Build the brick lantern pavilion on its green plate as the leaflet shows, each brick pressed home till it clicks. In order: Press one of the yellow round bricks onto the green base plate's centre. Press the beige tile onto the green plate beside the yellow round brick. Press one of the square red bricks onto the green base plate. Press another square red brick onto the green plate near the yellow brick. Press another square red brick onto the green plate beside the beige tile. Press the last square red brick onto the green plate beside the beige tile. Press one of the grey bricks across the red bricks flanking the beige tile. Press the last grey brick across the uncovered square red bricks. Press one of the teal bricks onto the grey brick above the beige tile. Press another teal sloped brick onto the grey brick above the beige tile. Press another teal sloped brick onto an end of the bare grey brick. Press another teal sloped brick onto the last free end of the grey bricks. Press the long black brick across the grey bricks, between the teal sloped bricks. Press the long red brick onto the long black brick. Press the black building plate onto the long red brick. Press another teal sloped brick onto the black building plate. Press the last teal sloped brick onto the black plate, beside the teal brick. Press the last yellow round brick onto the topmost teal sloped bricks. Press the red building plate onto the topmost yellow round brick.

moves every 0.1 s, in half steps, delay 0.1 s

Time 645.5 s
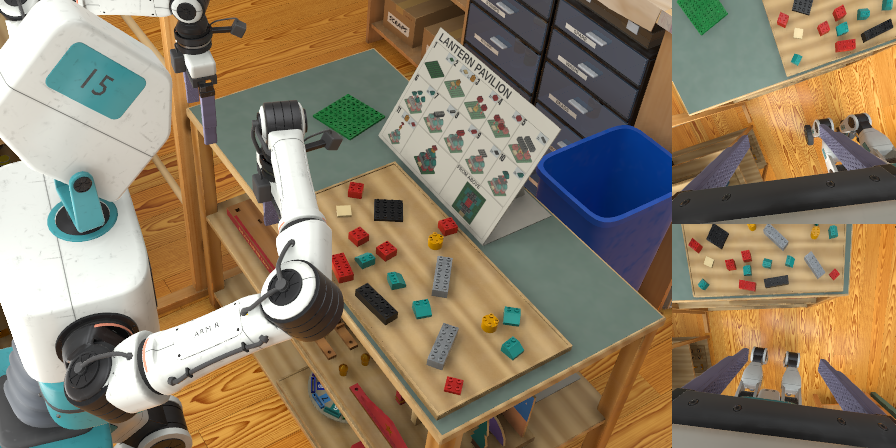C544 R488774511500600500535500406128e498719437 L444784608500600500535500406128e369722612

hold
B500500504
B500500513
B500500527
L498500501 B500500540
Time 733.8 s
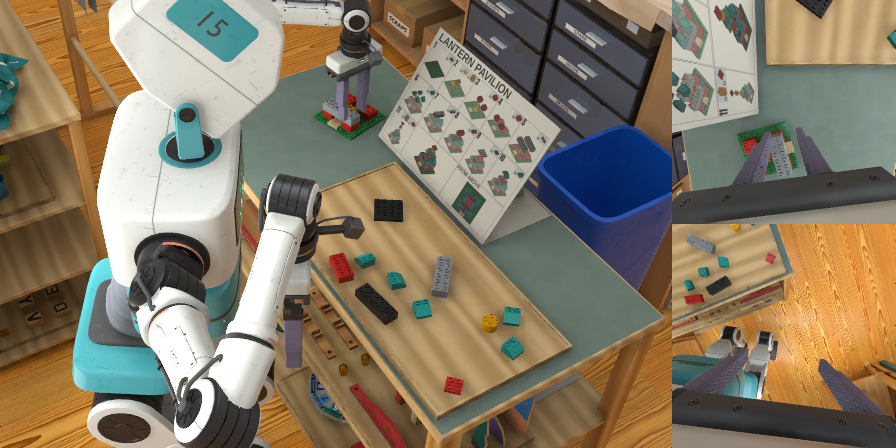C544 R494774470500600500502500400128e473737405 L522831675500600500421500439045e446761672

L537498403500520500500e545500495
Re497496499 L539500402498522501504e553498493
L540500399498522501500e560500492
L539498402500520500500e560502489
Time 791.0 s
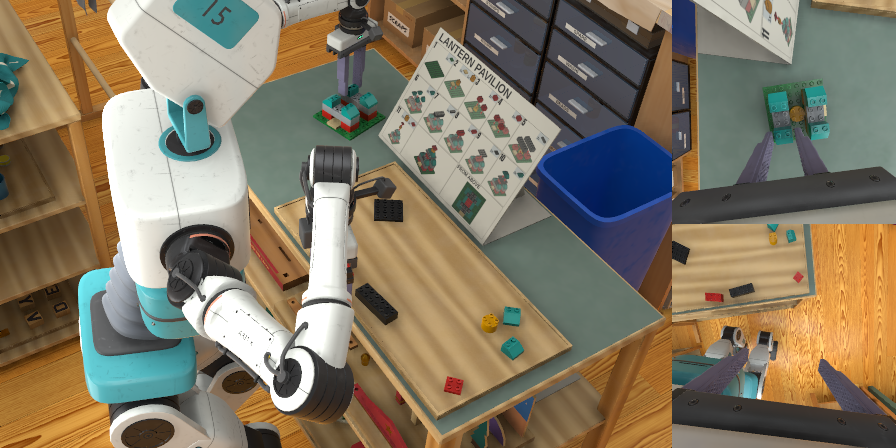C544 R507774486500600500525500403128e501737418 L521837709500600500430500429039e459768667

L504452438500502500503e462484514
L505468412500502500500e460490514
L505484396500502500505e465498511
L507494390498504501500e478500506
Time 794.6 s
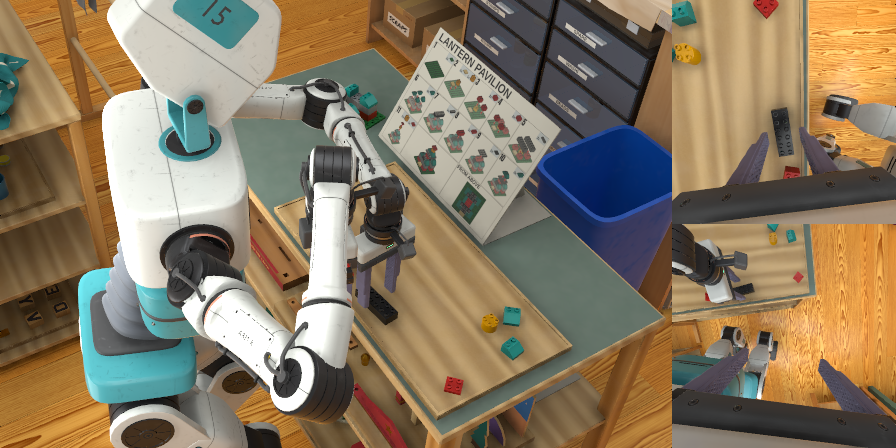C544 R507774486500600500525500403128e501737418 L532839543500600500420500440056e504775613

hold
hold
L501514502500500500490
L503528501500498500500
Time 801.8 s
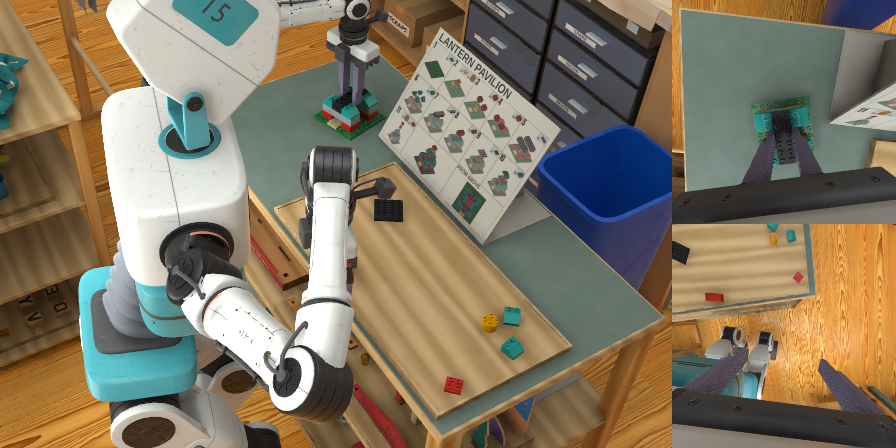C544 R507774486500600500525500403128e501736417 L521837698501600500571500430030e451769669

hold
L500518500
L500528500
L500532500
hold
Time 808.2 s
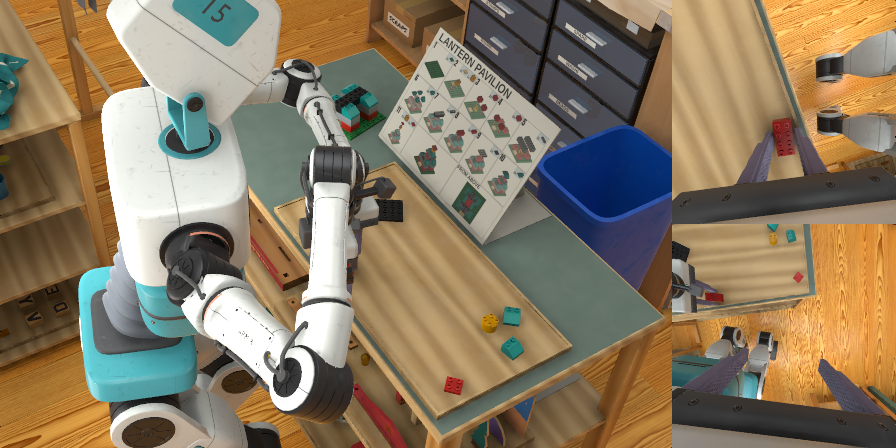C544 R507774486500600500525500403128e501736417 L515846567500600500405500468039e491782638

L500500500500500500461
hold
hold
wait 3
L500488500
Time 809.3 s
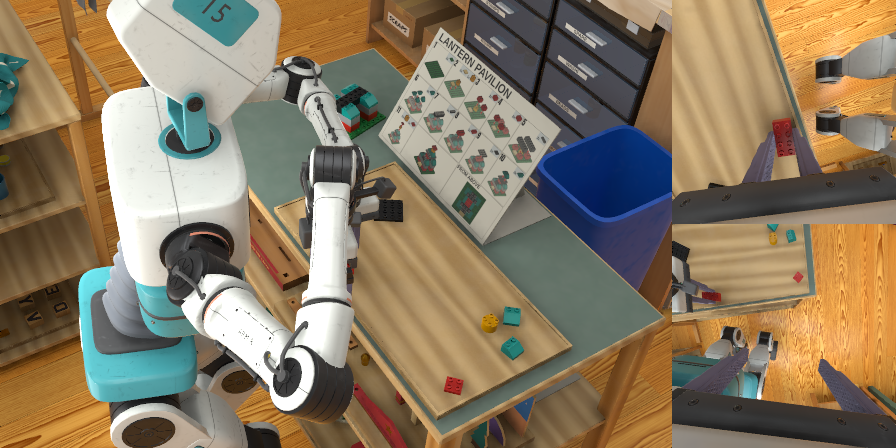C544 R507774486500600500525500403128e501736417 L515840567500600500406500465030e491779638

L502436552500466500500
L503452570500464500500
L503464579501464502500
L503476583501464502500
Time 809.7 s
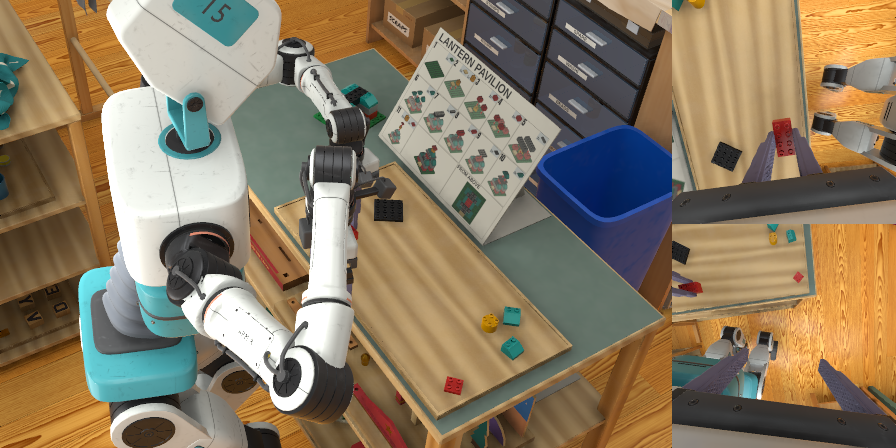C544 R507774486500600500525500403128e501736417 L515826578501600500418501443030e487772646

L505486587501464502500
L505494589500464500500e441486550
L505496589500464500500
L505498589500464500500
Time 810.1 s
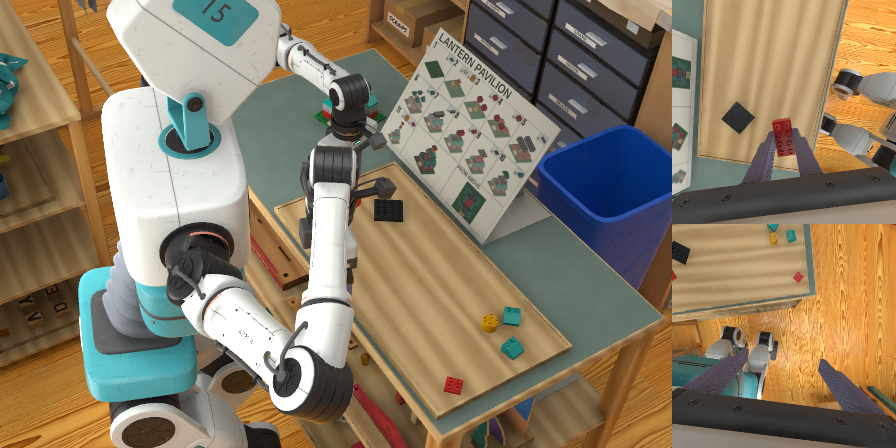C544 R507774486500600500525500403128e501736417 L516822596500600499437500423030e475770658

L504500588500464500500
L504500588503464501500
L506500588503464501500
L506502588502464499500
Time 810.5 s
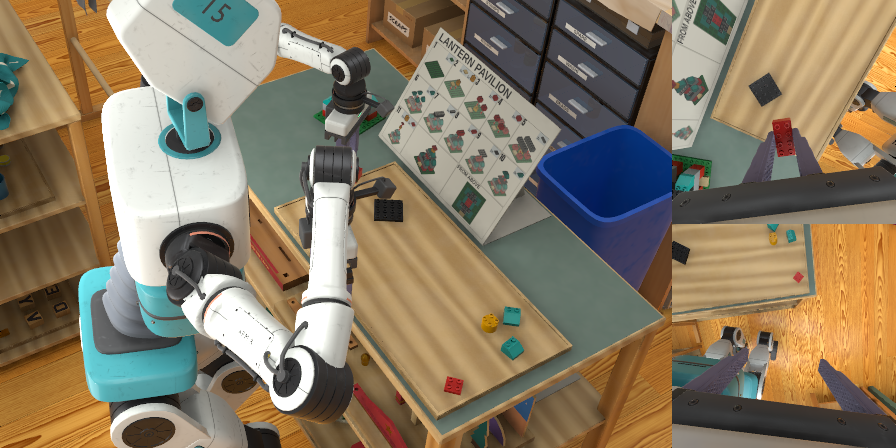C544 R507774486500600500525500403128e501736417 L517821616500600499461500408030e462768665

L504502588500464500500
L504500588500464500500
L505498589502464499500
L505500589502464499500
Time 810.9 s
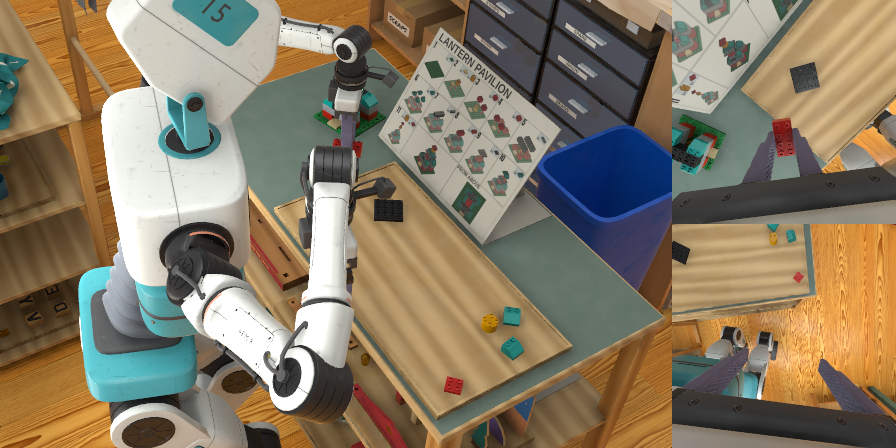C544 R507774486500600500525500403128e501736417 L518822636500600499487499401030e452767669

L504500588500462500500e474488508
L504500588500462500500
L505500589502464499500
L505502589503464501500
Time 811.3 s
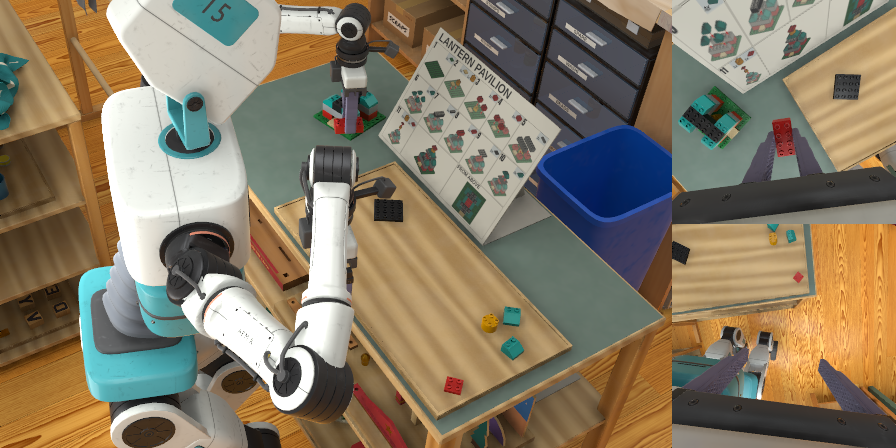C544 R507774486500600500525500403128e501736417 L519822655500600499516499401030e446765671

L504500588502464499500
L505502587502464499500
L506504588502464499500
L506506588502464499500
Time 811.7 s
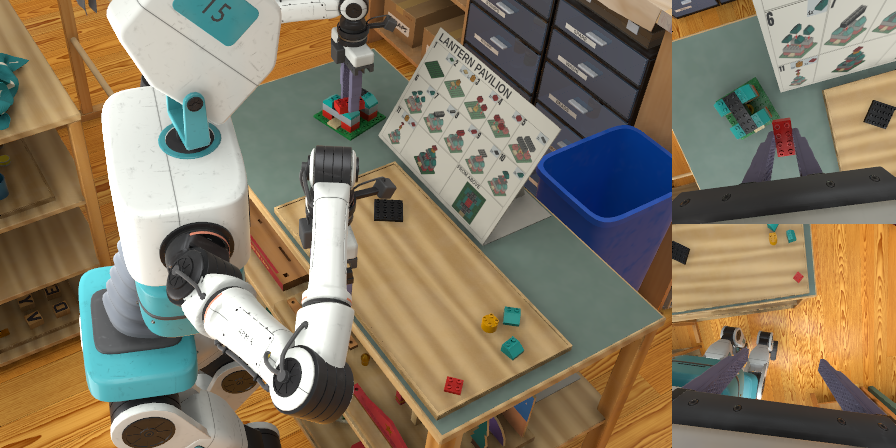C544 R507774486500600500525500403128e501736417 L520822675500600499543499410030e445765671

L505510587502466499500
L504518576503468501500
L502524561503472501500
L502524536502482499500
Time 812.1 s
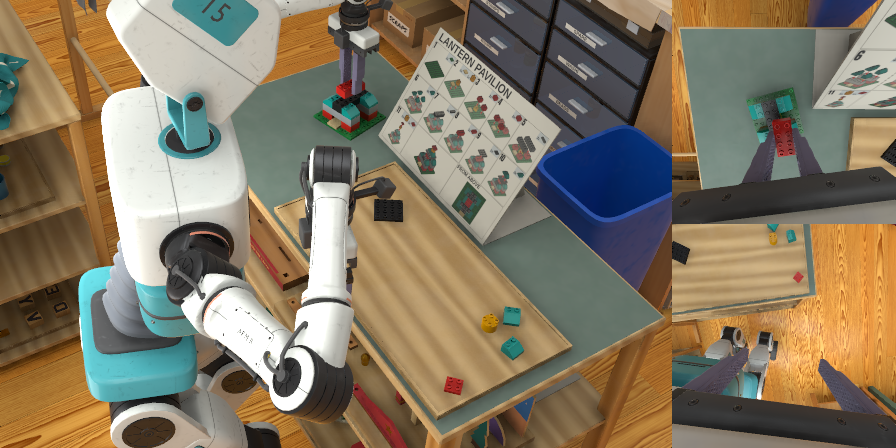C544 R507774486500600500525500403128e501736417 L521825694500600499565499424030e450766670

L502522512
L503516501502498499500
L502512499
L500508500
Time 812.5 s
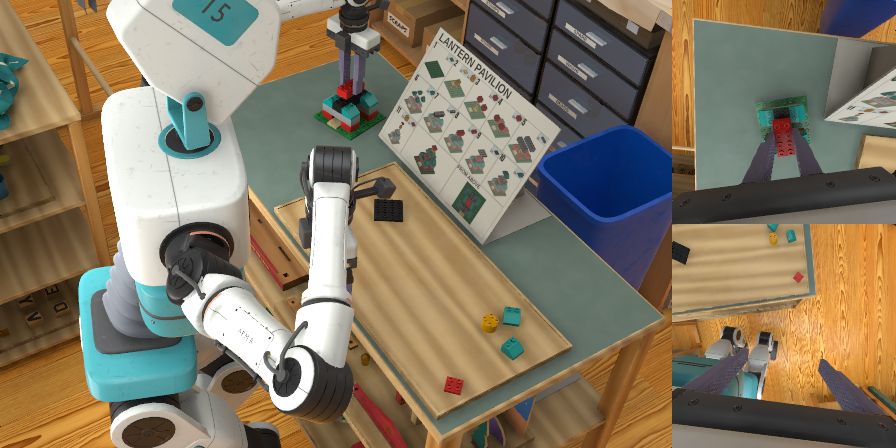C544 R507774486500600500525500403128e501736417 L521829698501600500571500430030e452767669

L500506500
hold
hold
hold
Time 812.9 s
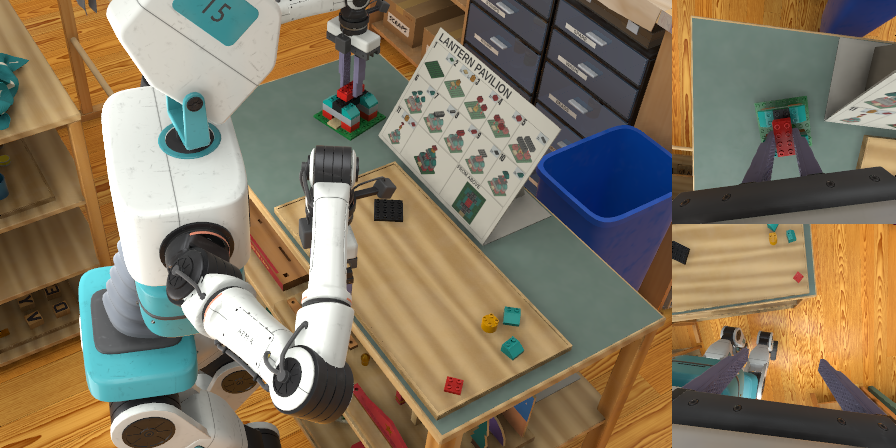C544 R507774486500600500525500403128e501736417 L521831698501600500572500430030e451768669

L500504500
L500510500
L500512500e501496502
L502510499
L500506500
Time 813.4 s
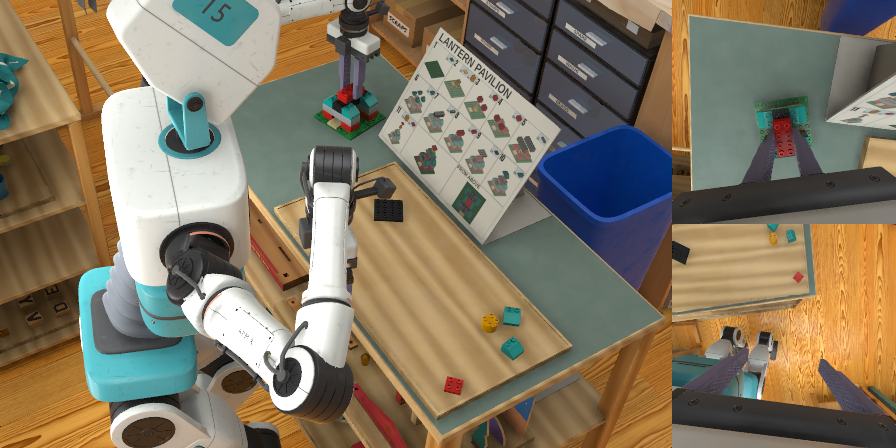C544 R507774486500600500525500403128e501736417 L521832698501600500571500430030e451768669

hold
hold
L500518500
L500528500
L500532500
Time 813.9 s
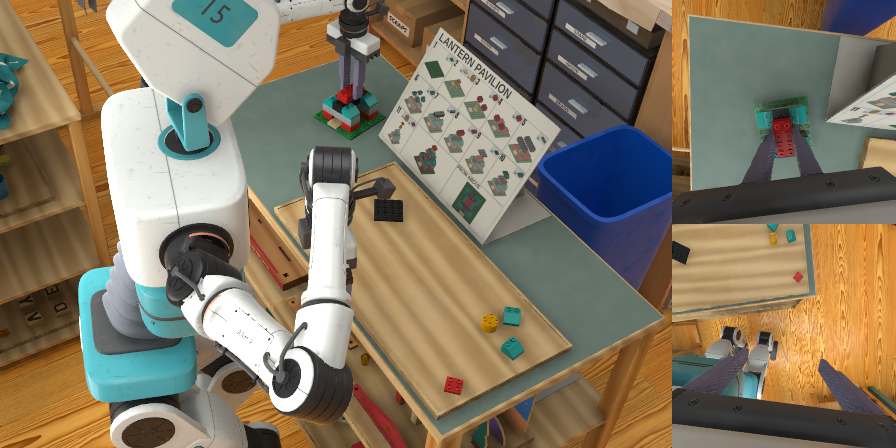C544 R507774486500600500525500403128e501736417 L521832698501600500571499430030e451768669

hold
L500516500
L500504500
L500502500
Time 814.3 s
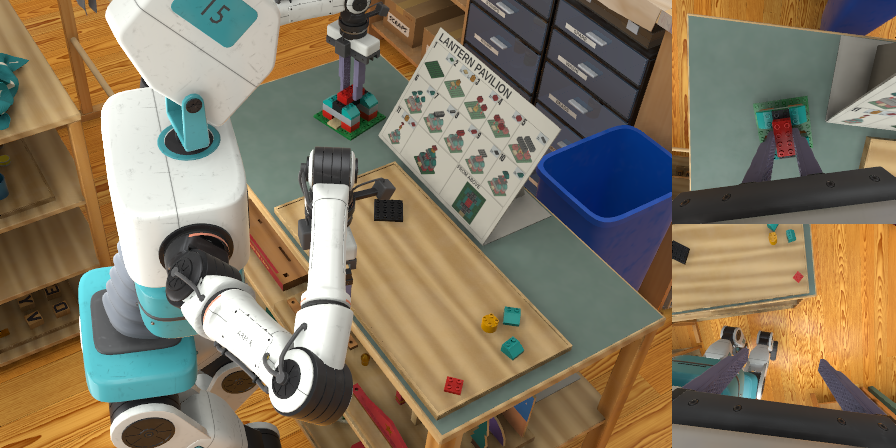C544 R507774486500600500525500403128e501736417 L521833698501600501571500430030e451768669

hold
hold
L500502500498500501510
L500502500498500501509
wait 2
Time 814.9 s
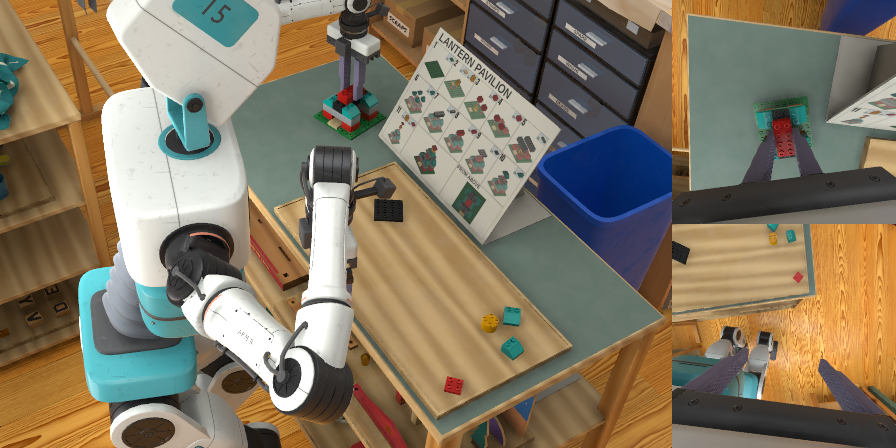C544 R507774486500600500525500403128e501736417 L521833698501600500572499430039e451768669

L500492500
L500480500
L499462489500504500507
L498442471500512500500
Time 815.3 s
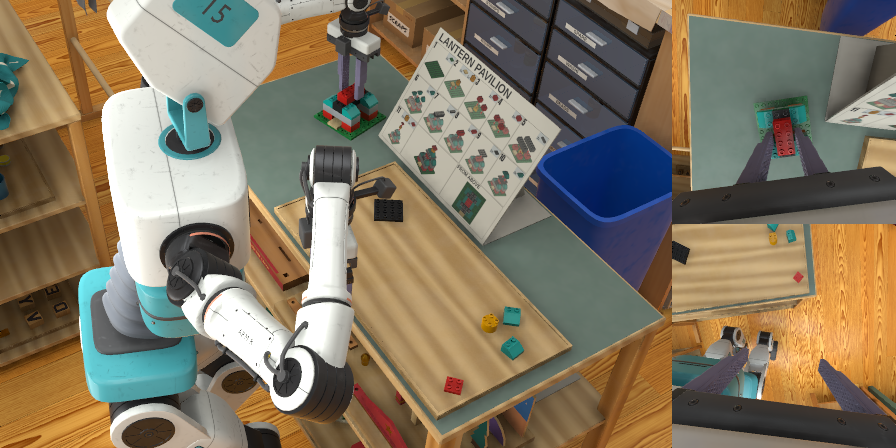C544 R507774486500600500525500403128e501736417 L521831698501600500572499430039e452767669

L502446446500520500516
L511472418500524500500
L519496400501526502509
L522502396499526503500e511502496
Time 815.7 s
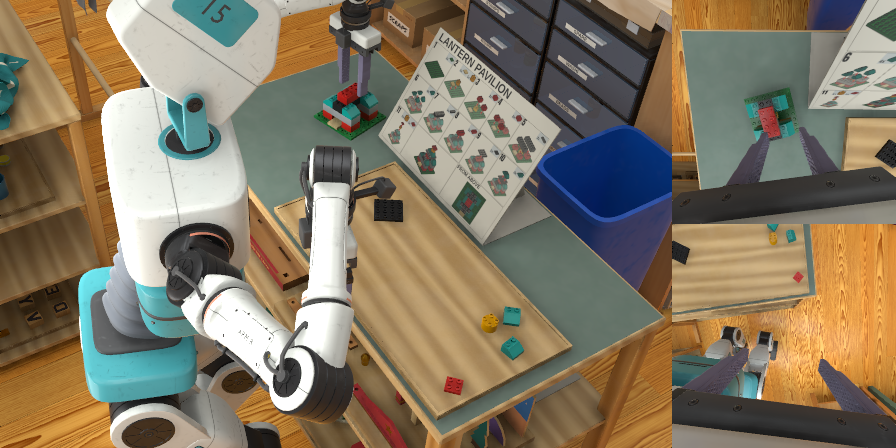C544 R507774486500600500525500403128e501736417 L522821687501600500562499421055e449765670

L526500396498526501509e519500494
L526500396498524501500e529504490
L526502396498524501509e533506488
L528502395497526499500
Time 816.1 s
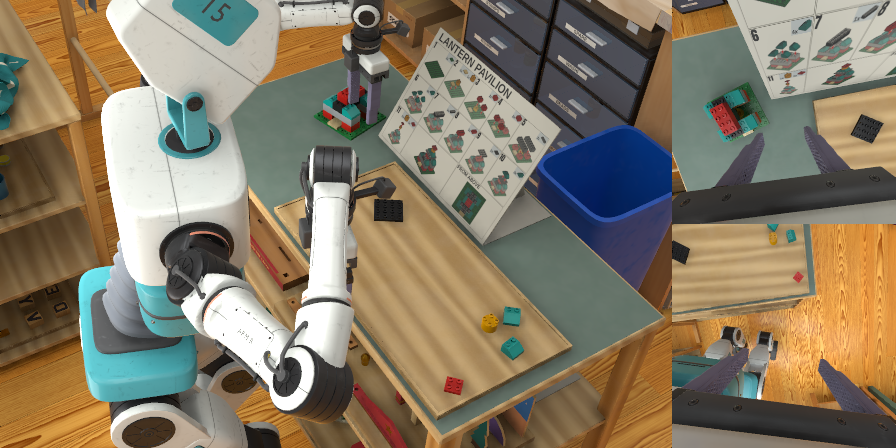C544 R507774486500600500525500403128e501736417 L528822664500600501545501411073e453766669

L528500395498526501505
L527502397500526500500
L527506397500526500500
L525512398498526501500
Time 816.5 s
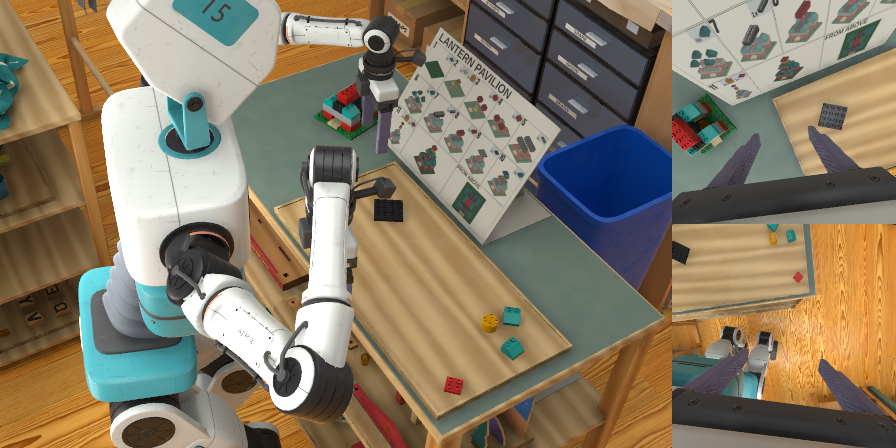C544 R507774486500600500525500403128e501736417 L534822641500600501526501404087e464768665

L526522400498526501500
L525536406499524498500e550516462
L521548424499522498500e536514470
L512558452498520501500e522522478
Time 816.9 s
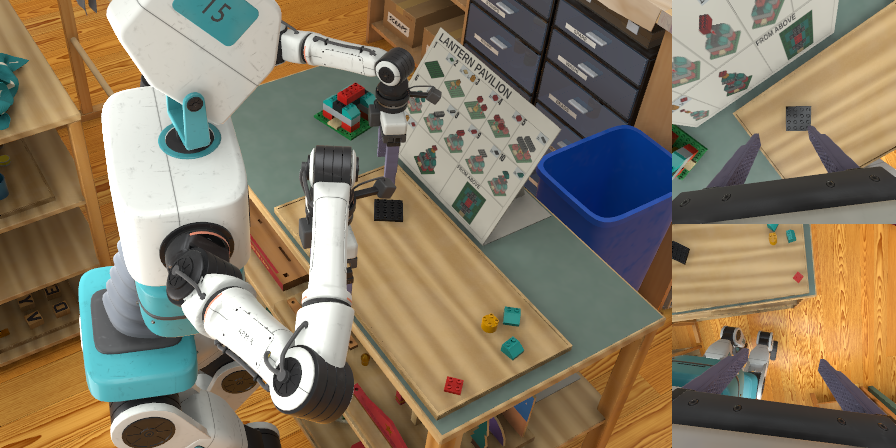C544 R507774486500600500525500403128e501736417 L539827619500600501507501400087e476771657

L507554475500514500500
L502538492499508498500
L501522497
L501512502
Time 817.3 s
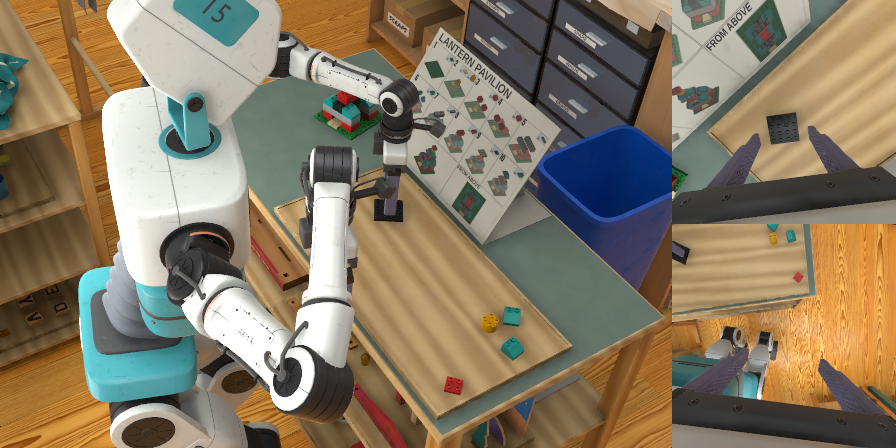C544 R507774486500600500525500403128e501736417 L541838611500600500496500400087e479775653

L500506500
hold
L500502500
hold
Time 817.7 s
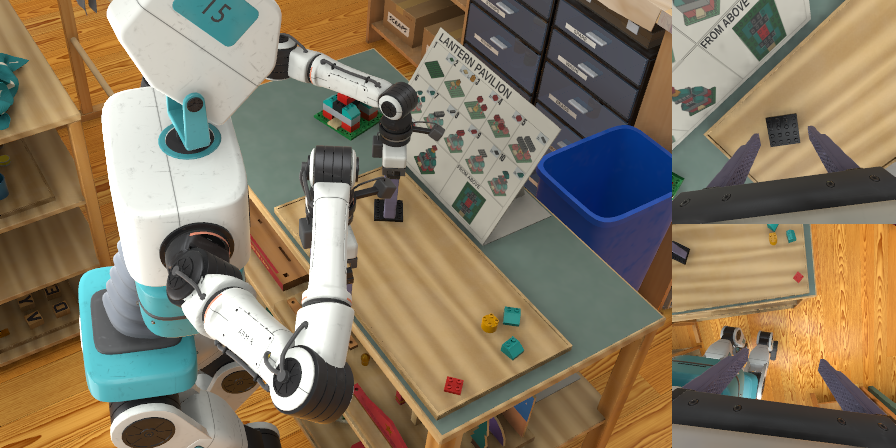C544 R507774486500600500525500403128e501736417 L541839611500600500496500400087e478776653

hold
hold
L501518502500500500490
L504534502
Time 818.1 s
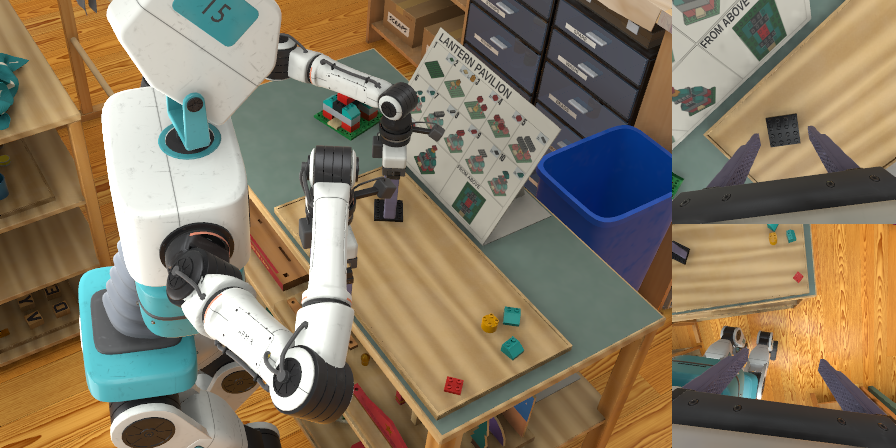C544 R507774486500600500525500403128e501736417 L541840612501600500496500400087e478776653

L503534501
L500524500
L500516500500500500492
L501508502
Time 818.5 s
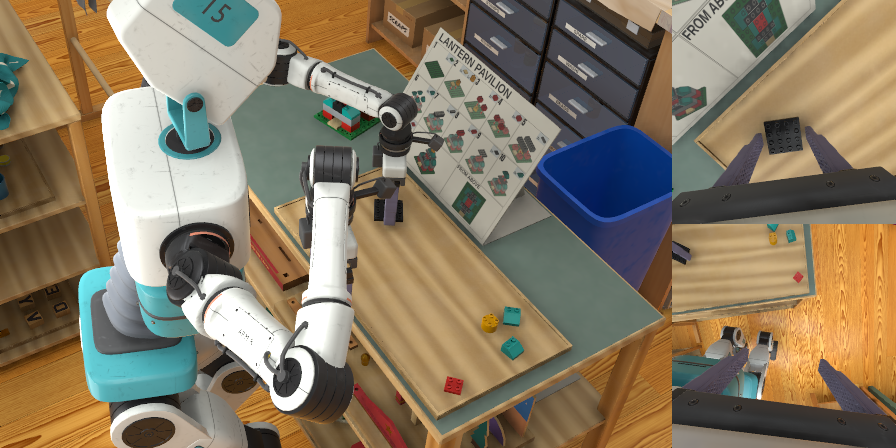C544 R507774486500600500525500403128e501736417 L541847612500600500496500400071e478779653

hold
hold
L500500500500500500460
L500500500500500500460
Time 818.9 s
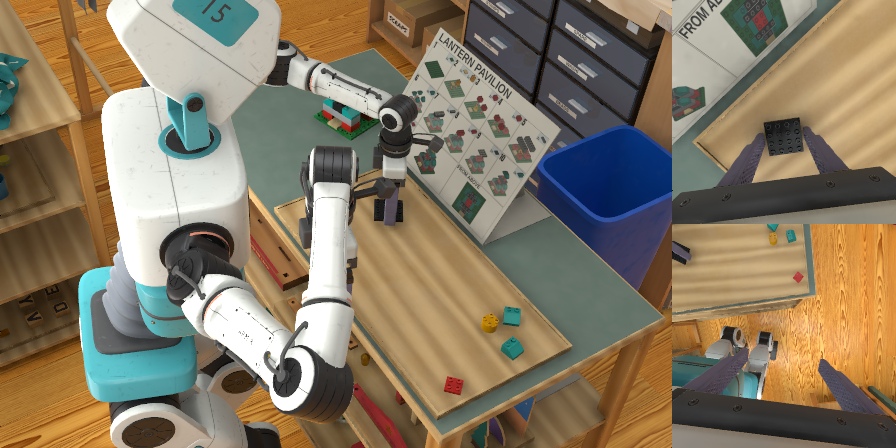C544 R507774486500600500525500403128e501736417 L542847612500600500496500400062e478779652

L500500500500500500490
L500500500500500500490
L500500500500500500490
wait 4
L500488500
L498472501
L498444504500494500500
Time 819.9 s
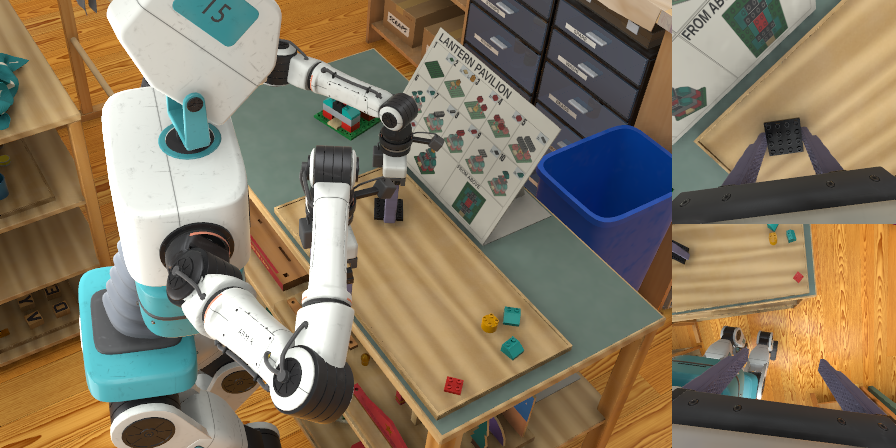C544 R507774486500600500525500403128e501736417 L542845612500600500496500400062e478779653

L498422508500488500500
L494414526500482500500e493460516
L487418546500478500500e480456525
L480432566500478500500
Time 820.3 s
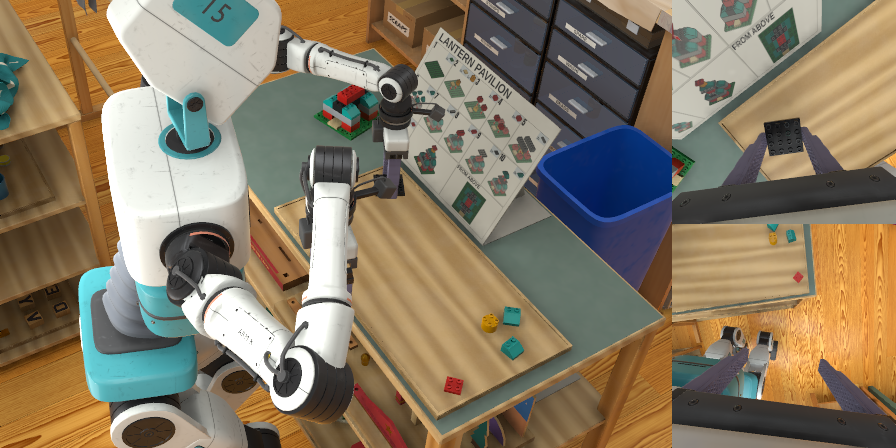C544 R507774486500600500525500403128e501736417 L541829616501600500506500400062e477773655

L477452582499478503500
L476468592499476503500
L475480597501476502500
L473490598502476499500
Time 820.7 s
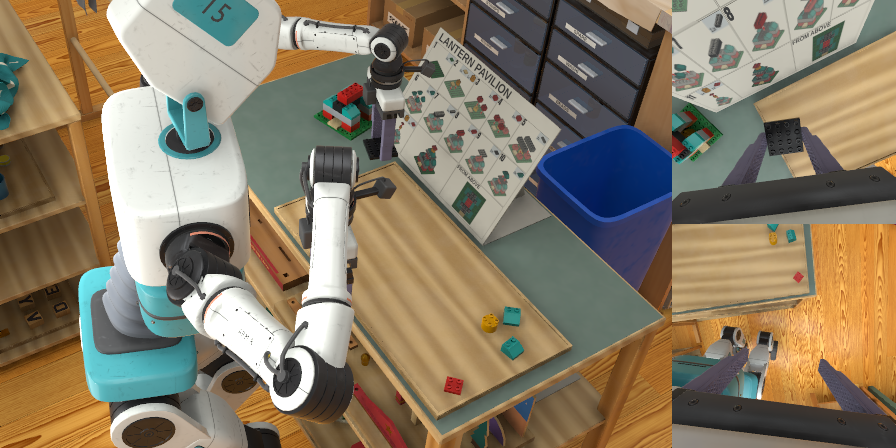C544 R507774486500600500525500403128e501736417 L535819635500600499524499403062e469767662

L474496600500476500500
L476498599500478500500
L476500599501478502500
L474502600503476501500
